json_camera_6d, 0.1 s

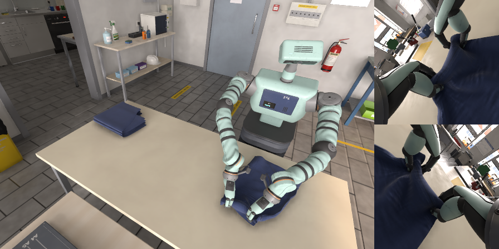R 180 346 850, -5 80 60, -22 58 -79, 2, tips 13 38 101, 17 53 105, 5 52 105. L 273 386 801, -6 80 59, 82 -30 49, 3, tips 14 -35 102, 18 -51 104, 4 -51 104. Base. Camera 811, 5 -80 -60
{"right": {"position": [0.180, 0.346, 0.850], "rotation": [0.974, 0.174, -0.146, -0.221, 0.578, -0.785], "gripper": 0.002, "thumb": [0.013, 0.038, 0.101], "index": [0.017, 0.053, 0.105], "middle": [0.005, 0.052, 0.105]}, "left": {"position": [0.273, 0.386, 0.801], "rotation": [-0.565, -0.516, 0.644, 0.823, -0.295, 0.485], "gripper": 0.003, "thumb": [0.014, -0.035, 0.102], "index": [0.018, -0.051, 0.104], "middle": [0.004, -0.051, 0.104]}, "base": [0.000, 0.000, 0.000]}

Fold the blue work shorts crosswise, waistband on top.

{"right": {"position": [0.189, 0.316, 0.840], "rotation": [0.974, 0.173, -0.147, -0.221, 0.579, -0.785], "gripper": 0.000, "thumb": [0.018, 0.064, 0.084], "index": [0.017, 0.030, 0.093], "middle": [0.004, 0.040, 0.099]}, "left": {"position": [0.283, 0.357, 0.792], "rotation": [-0.564, -0.517, 0.643, 0.822, -0.277, 0.498], "gripper": 0.000, "thumb": [0.018, -0.065, 0.084], "index": [0.016, -0.029, 0.093], "middle": [0.004, -0.039, 0.099]}, "base": [0.000, 0.000, 0.000]}
